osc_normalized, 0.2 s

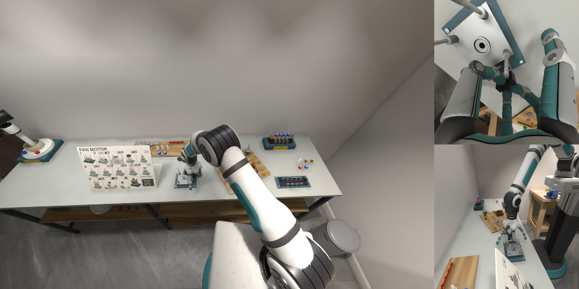R 498 403 909, 0 0 -100, 25 -97 0, 12, tips 0 -15 132, 90 -29 145, 7 11 132, -7 11 132, -89 -29 145. Base. Camera 19 199 1808, 64 8 -76, 12 -99 0

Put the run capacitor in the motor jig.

[-0.034, 0.047, -0.071, -0.004, -0.001, -0.107, 1.00, 0.000, 0.000, 0.000, 0.000, 0.000, 0.000, 0.000, 0.000, 0.000, 0.000, 0.000, 0.000, 0.000, 0.000, 0.000, 0.000, 0.000, 0.000]
